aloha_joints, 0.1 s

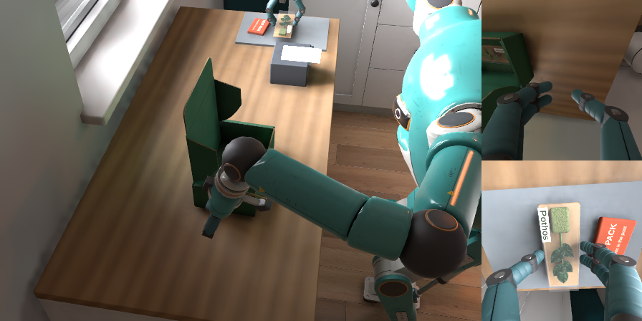R joints 109 99 -99 77 109 -74 -2, 495 -567 43, 0 1 -100, 100 -1 0, 54, tips 0 -36 145, 12 35 147, -12 35 147. L joints 97 103 -62 105 106 -69 -68, 536 378 152, 32 -20 -93, 11 98 -17, 29, tips 0 24 145, 12 -22 146, -12 -23 146. Torso joints 366. Base. Camera 363 1001 951, 13 -70 -71, -99 -17 -1
[1.685, 1.799, -1.084, 1.824, 1.854, -1.201, -1.188, 0.23, 0.000, 0.024, 0.145, 0.012, -0.022, 0.146, -0.012, -0.023, 0.146, 1.910, 1.729, -1.724, 1.336, 1.904, -1.289, -0.033, 0.42, 0.000, -0.036, 0.145, 0.012, 0.035, 0.147, -0.012, 0.035, 0.147, 0.366, 0.000, 0.000, 0.000]

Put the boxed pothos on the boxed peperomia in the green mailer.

[1.684, 1.800, -1.084, 1.823, 1.854, -1.201, -1.189, 0.24, 0.000, 0.024, 0.145, 0.012, -0.023, 0.146, -0.012, -0.023, 0.146, 1.976, 1.760, -1.668, 1.375, 1.872, -1.401, 0.013, 0.31, 0.000, -0.026, 0.144, 0.012, 0.027, 0.146, -0.012, 0.027, 0.146, 0.367, 0.000, 0.000, 0.000]
